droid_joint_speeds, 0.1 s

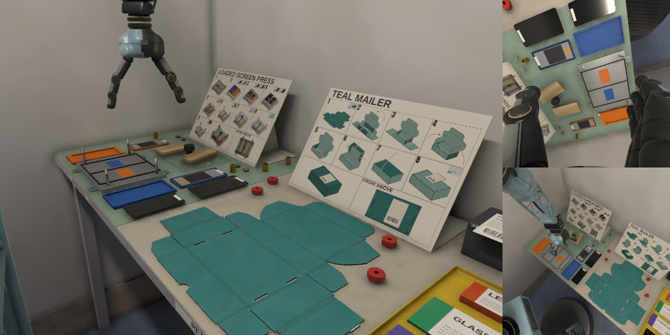R joints 50 45 6 119 -14 16 -123, 447 -395 242, 0 0 -100, 0 100 0, 152, tips 0 -92 176, 30 90 178, 0 90 178, -30 90 178. Torso joints 789. Base. Camera -603 -370 435, 89 -28 -37, -29 -96 1

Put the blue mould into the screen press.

[0.00, 0.01, 0.00, 0.00, 0.00, -0.01, 0.00, 0.00, 0.000, 0.000, 0.000, 0.000, 0.000, 0.000, 0.000, 0.000, 0.000, 0.000, 0.000, 0.000, -0.087, 0.000, 0.000, 0.00]
